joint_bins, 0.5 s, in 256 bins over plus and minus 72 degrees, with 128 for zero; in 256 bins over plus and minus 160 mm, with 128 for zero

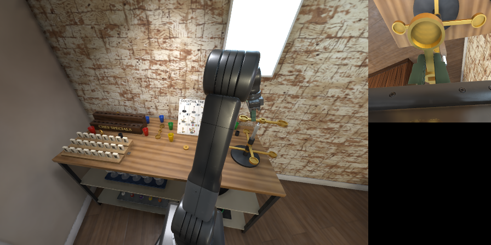R joints 17 28 70 -18 79 82, 523 -275 1120, -3 -31 -95, 99 -10 0, 13. Torso joints 429. Base. Head 9 36. Camera -82 12 1487, 80 12 -58, 15 -99 0

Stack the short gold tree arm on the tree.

127 136 125 128 124 131 0 128 128 128 128 128 128
